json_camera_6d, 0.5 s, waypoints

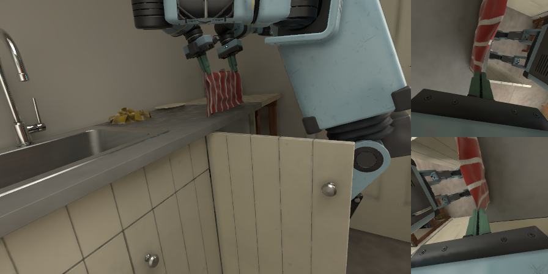R 135 -314 1003, 24 97 5, -75 15 65, 2. L 7 -255 841, 35 91 21, 76 -14 -64, 2. Base. Camera 1064, -12 -96 -26
{"right": {"position": [0.135, -0.314, 1.003], "rotation": [-0.620, 0.187, -0.762, -0.748, 0.151, 0.646], "gripper": 0.002}, "left": {"position": [0.007, -0.255, 0.841], "rotation": [0.552, -0.381, 0.741, 0.757, -0.143, -0.638], "gripper": 0.002}, "base": [0.000, 0.000, 0.000]}

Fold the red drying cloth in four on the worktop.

{"right": {"position": [0.150, -0.289, 1.006], "rotation": [-0.625, 0.190, -0.757, -0.699, 0.295, 0.651], "gripper": 0.001}, "left": {"position": [0.023, -0.229, 0.842], "rotation": [0.531, -0.379, 0.758, 0.711, -0.288, -0.642], "gripper": 0.000}, "base": [0.000, 0.000, 0.000]}
